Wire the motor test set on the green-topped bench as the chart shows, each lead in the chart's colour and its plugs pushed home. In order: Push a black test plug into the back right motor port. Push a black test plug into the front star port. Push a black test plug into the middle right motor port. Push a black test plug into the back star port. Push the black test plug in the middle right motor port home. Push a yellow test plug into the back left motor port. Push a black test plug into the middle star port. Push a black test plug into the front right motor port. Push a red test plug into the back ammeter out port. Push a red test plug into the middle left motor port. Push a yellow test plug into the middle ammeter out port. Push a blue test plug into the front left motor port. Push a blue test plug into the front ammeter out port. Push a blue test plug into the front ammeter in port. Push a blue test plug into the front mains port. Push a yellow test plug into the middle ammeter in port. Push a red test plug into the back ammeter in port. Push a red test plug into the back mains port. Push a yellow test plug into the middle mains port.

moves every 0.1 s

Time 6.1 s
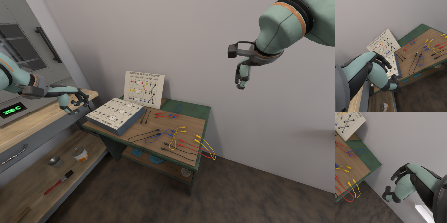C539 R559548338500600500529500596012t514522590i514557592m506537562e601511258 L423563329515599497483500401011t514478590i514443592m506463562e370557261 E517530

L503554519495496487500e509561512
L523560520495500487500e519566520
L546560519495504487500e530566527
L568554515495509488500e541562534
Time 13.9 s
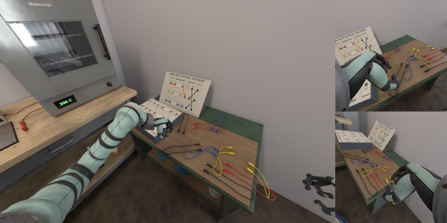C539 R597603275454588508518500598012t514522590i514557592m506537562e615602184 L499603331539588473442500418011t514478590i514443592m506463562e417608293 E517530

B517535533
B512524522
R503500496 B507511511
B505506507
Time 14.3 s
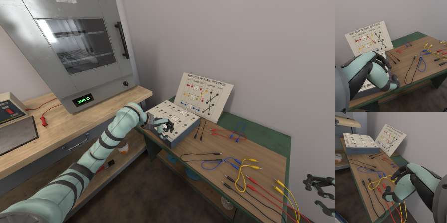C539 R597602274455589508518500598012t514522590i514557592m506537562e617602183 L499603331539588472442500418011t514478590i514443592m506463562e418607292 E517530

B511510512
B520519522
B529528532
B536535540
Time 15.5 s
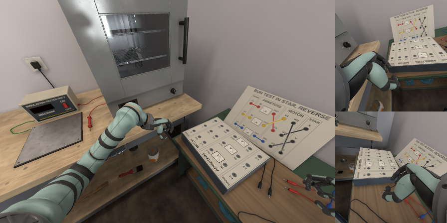C539 R597603274455589508518500598012t514522590i514557592m506537562e616602182 L499603330539588472442500418011t514478590i514443592m506463562e417607291 E517530

hold
hold
hold
hold
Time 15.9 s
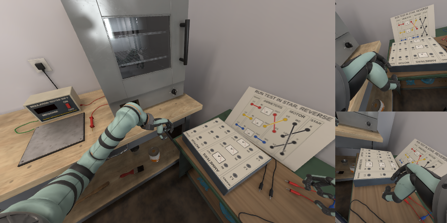C539 R596603275454588509518500598012t514522590i514557592m506537562e615603186 L498603332538588473442500418011t514478590i514443592m506463562e416608294 E517530

hold
hold
hold
hold
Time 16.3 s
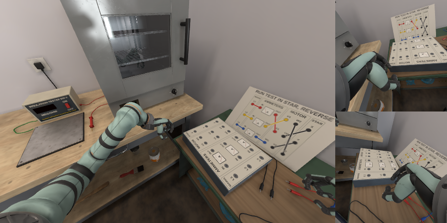C539 R597603275454588508518500598012t514522590i514557592m506537562e615602185 L499603332538588473442500418011t514478590i514443592m506463562e417608293 E517530

hold
hold
E487503
E461508
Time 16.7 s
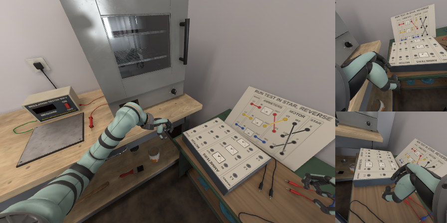C539 R596603276454588508517500599012t514522590i514557592m506537562e616602186 L497603332539588473443500418011t514478590i514443592m506463562e416608292 E517530

E428515
E398521
E377525
E370526
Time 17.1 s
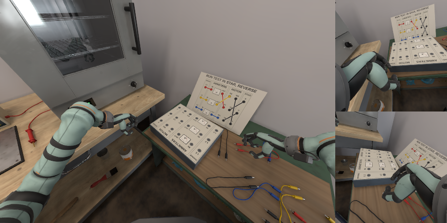C543 R577601303454588493486500599012t514522590i514557592m506537562e623601224 L466601326545588486471500404011t514478590i514443592m506463562e400606263 E498534

E377525
E399520
E433514
hold
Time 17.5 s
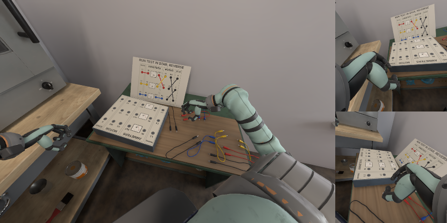C548 R531600331463588472439500579012t514522590i514557592m506537562e610599284 L423600297546588510522500402011t514478590i514443592m506463562e396604210 E469540

hold
hold
hold
hold
hold
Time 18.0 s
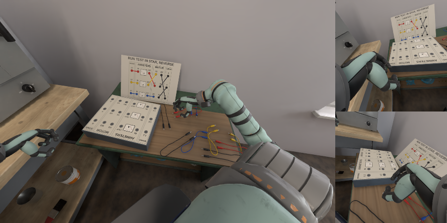C548 R523599333465588469433500574012t514522590i514557592m506537562e605599293 L418599291545588514529500404011t514478590i514443592m506463562e398604202 E464541

R501500499
R507507498503498497500
R514516497506496494500
R520525496508494492500
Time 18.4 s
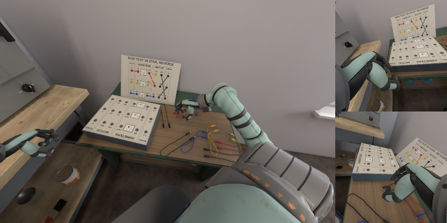C548 R527605333472592473430499571012t514522590i514557592m506537562e606600289 L418599291545588514529500404011t514478590i514443592m506463562e398604202 E464541

R524532495510493490500e500515472
R528536495512492489500e497518466
R530538495513491488500e495518462
R529537495512492488500e492517461
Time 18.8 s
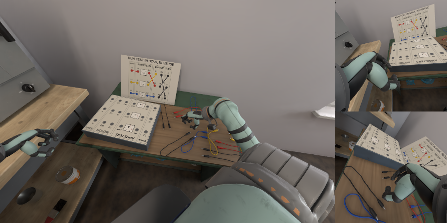C548 R540622332490599488421499562012t514522590i514557592m506537562e605608274 L418599291545588514529500404011t514478590i514443592m506463562e398604202 E464541

R526535495511493490500
R522531495509494493500
R518526496506496495500
R513520498503498497500
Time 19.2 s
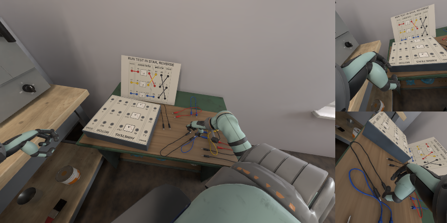C548 R550636331500600499417500556012t514522590i514557592m506537562e601613259 L418600291545588514529500404011t514478590i514443592m506463562e398604203 E464541

R508514498e492506489
R505507499501500499500
hold
hold
hold
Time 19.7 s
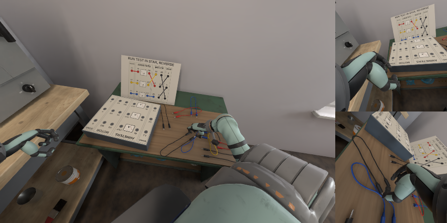C548 R551639331501600501417500556012t514522590i514557592m506537562e599615255 L418600291545588514529500404011t514478590i514443592m506463562e398604203 E464541

R500509499
R500519500500500501500
R501522501
R501522500
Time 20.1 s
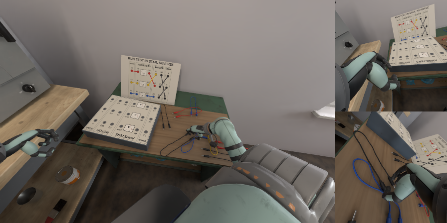C548 R551647332500600500417500555012t514522590i514557592m506537562e596617253 L418600291545588514529500404011t514478590i514443592m506463562e398604203 E464541

R500518499e489507496
R500513499500500500500e491506498
R500506499e495503500
Re498501501
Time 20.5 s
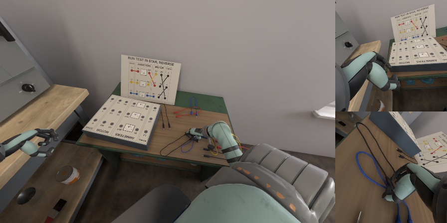C548 R552652331500600500417500555012t514522590i514557592m506537562e593619252 L418599291545588514529500404011t514478590i514443592m506463562e398604203 E464541

Rt500500501
hold
hold
R500501500
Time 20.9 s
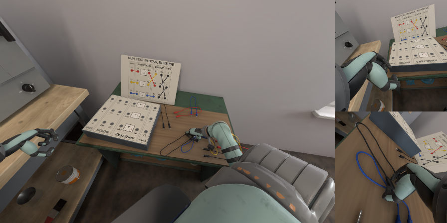C548 R552652331500600500417500555012t514522590i514557592m506537562e593619252 L418599291545588514529500404011t514478590i514443592m506463562e398604203 E464541

R500502500
Rt500500502
R500502500
hold
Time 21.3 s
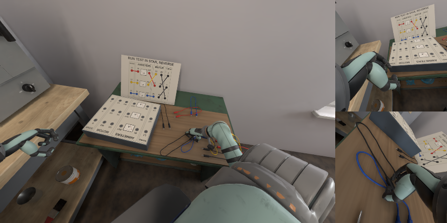C548 R552653332500600500417500555012t514522590i514557592m506537562e592619252 L418599291545588514529500404011t514478590i514443592m506463562e398604203 E464541

Rt501500502
hold
Rt500499501i500495500
hold
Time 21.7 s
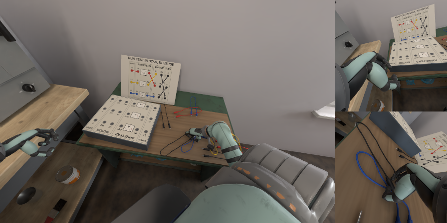C548 R552653332500600500417500555011t514522590i514556592m506537562e592619252 L418599291545588514529500404011t514478590i514443592m506463562e398604203 E464541

Ri501495500
Ri501495500
Ri501495500
Ri500495500
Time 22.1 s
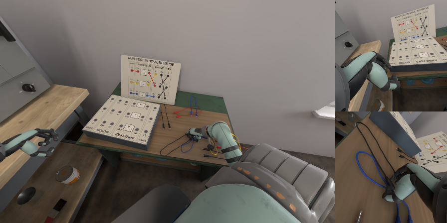C548 R552653332500600500417500555008t514522589i515549592m506537562e592619252 L418599291545588514529500404011t514478590i514443592m506463562e398604203 E464541

Ri500495500
Ri500495500
Rt500502500i500498498
Rt501507499i501495497m500500498
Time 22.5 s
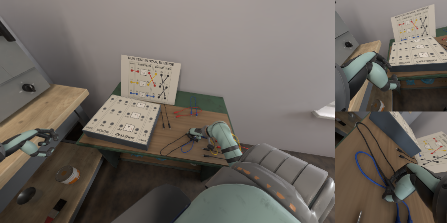C548 R552653332500600500417500555006t514522590i516545592m506537562e592619252 L418599291545588514529500404011t514478590i514443592m506463562e398604203 E464541

Rt501511497i502492494m500500497
hold
Rt501510497i502491496m500500497
hold
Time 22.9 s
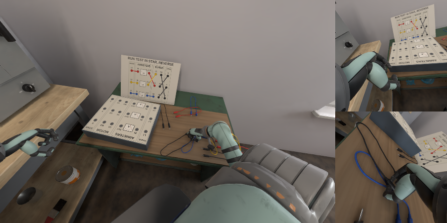C548 R552653332500600500417500555003t514525590i516545591m506537559e592619252 L418599291545588514529500404011t514478590i514443592m506463562e397604203 E464541

Rm500500497
Rt501510496i502490494
hold
R498497501m500500498
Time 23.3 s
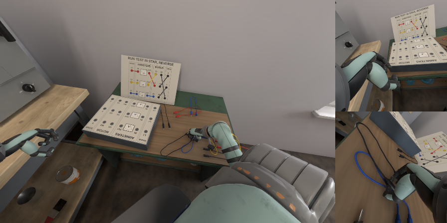C548 R552653332500600500417500555003t514525590i516544591m506537556e592619252 L418599291545588514529500404011t514478590i514443592m506463562e397604203 E464541

R498486502
R495480511500502500500
R489482525500504500500t502511495m500501498e497503530
R485489534500506500500e488507537
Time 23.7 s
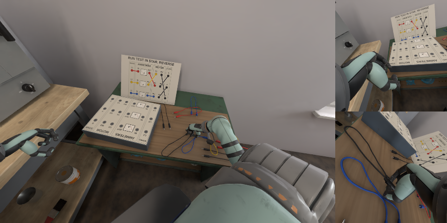C548 R549646337500600500419500558002t514526591i516544592m506537554e594619259 L418599291545588514529500404011t514478590i514443592m506463562e398604203 E464541

R484496537500507500500e484507536
R486503532501506500500e483507528
R490509523501504500500e484506518
R494512513e487505508
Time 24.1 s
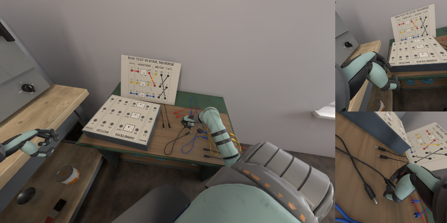C548 R543648351500600499424500565003t514526591i516544592m506538553e587621272 L418599290545588514529500404011t514478590i514443592m506463562e398604202 E464541

R498511504501501500500
R500508500
hold
R500500499
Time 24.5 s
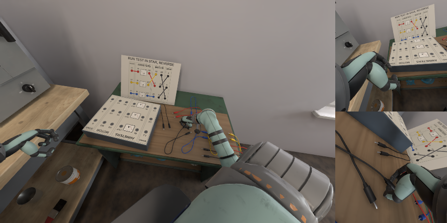C548 R542652353500600500424500565003t514526591i516544592m506538553e584622272 L418599291545588514529500404011t514478590i514443592m506463562e398604202 E464541

hold
hold
hold
Rt501505498i501494497
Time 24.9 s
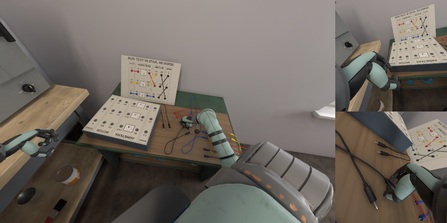C548 R542652353500600500424500565003t514526591i516544592m506538553e584623272 L418600291545588514529500404011t514478590i514443592m506463562e398604202 E464541

Rt501500500i500499500
Rt500499500i500501500
Rt500498499i500501499
Rt500498499i500501499
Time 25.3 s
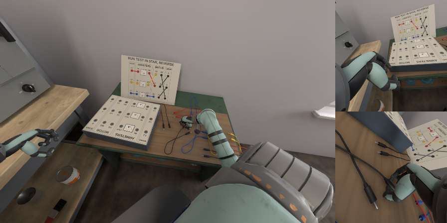C548 R542652353500600500424500565006t514524590i516547592m506538553e584623272 L418600291545588514529500404011t514478590i514443592m506463562e398604202 E464541

Rt500497499i500502499
Rt500493500i499511499m500499503
Rt500496501i498510500m500499506
Rt500499500i498507500m500499506
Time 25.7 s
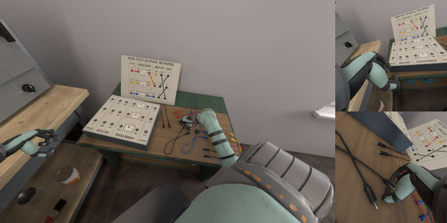C548 R542652353500600500424500565015t514518591i515556591m506537557e584623272 L418600291545588514529500404011t514478590i514443592m506463562e398604202 E464541

Rt500503500m500500505
Rt501504500m500500504
Rt500503500
hold
Ri500499500
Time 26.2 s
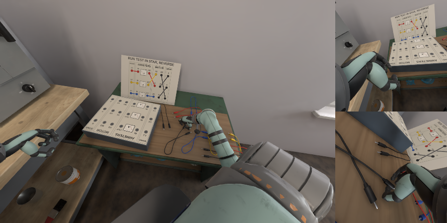C548 R542652353500600500424500565012t514522590i514557591m506537562e584623272 L418600291545588514529500404011t514478590i514443592m506463562e398604202 E464541

R500491499
R500478499501500499500
R500474498505500495500
R499477497512499490500e498502495
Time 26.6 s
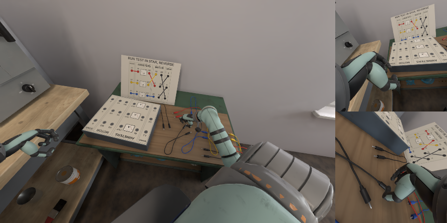C548 R542645352503600504424500565011t514523590i514556591m506537562e587621273 L418600291545588514529500404011t514478590i514443592m506463562e398604202 E464541

R497483496518499486500
R497489496520499483500
R498494496520498482500
R498497497520498483500
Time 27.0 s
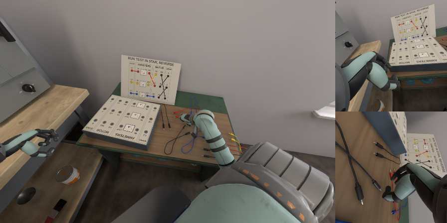C548 R542640352527591532423500564011t514523590i514556591m506537562e584624265 L418600291545588514529500404011t514478590i514443592m506463562e398604202 E464541

R498497497519499485500
R499496497516499487500
R500498497513499490500
R500499498510499492500
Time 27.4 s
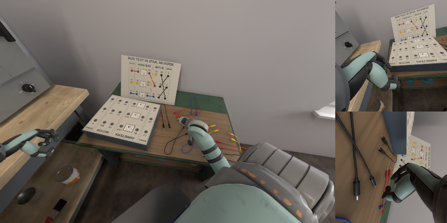C548 R542639352542573553422500562011t514523590i514556591m506537562e582624258 L418600291545588514529500404011t514478590i514443592m506463562e398604202 E464541

R500499499506500495500
hold
R500499499501500500500
hold
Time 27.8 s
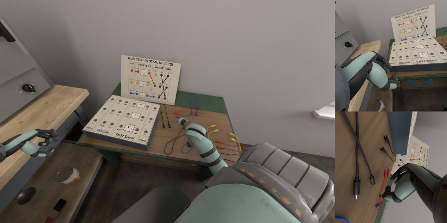C548 R542639352545568557422500562011t514523590i514556591m506537562e582624256 L418600291545588514529500404011t514478590i514443592m506463562e398604202 E464541

hold
R502508500500499500500
R502518500499498500500
R502522499499497500500
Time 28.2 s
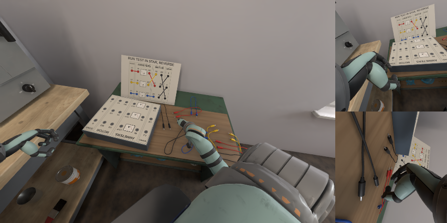C548 R542642352545568558421500561011t514523590i514556591m506537562e583624255 L418600291545588514529500404011t514478590i514443592m506463562e398604202 E464541

R501521499
R501517499
R501512499
R500506499
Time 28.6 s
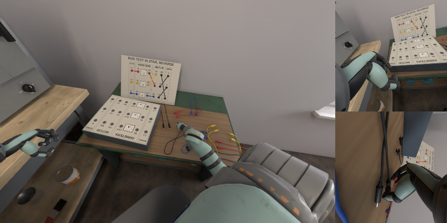C548 R542651352544569558420500560011t514523590i514556591m506537562e584623254 L418600291545588514529500404011t514478590i514443592m506463562e398604202 E464541

hold
hold
R500499499500499500500i500499500
Rt501504500i501495500
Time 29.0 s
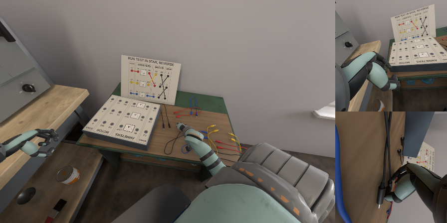C548 R542652352543569559419500559011t514523590i514556591m506537562e584623254 L418600291545588514529500404011t514478590i514443592m506463562e398604203 E464541

hold
Rt501504500i501495500
Ri500495500
Rt500502500i500494500
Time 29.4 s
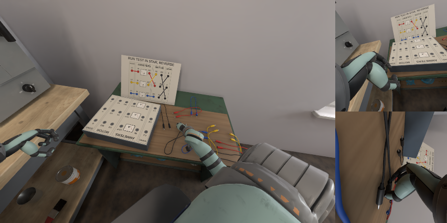C548 R542652352543569559419500559005t515527590i515552592m506537562e585623254 L418600291545588514529500404011t514478590i514443592m506463562e398604203 E464541

R502500500t500502500i501494499
Rt500502500i501494499
Rt500498500i500498499
Rt500502498i501495497m500500499
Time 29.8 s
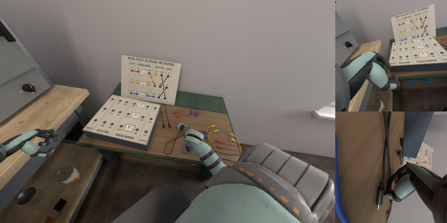C548 R542652352543569559419500559003t515528591i515550592m506537562e585623254 L418600291545588514529500404011t514478590i514443592m506463562e398604203 E464541

Rt501506496i502492495m500500497
Rt501509495i502490494
Rt501508496i502491495m500500497
Rt501509496i502490495m500500497
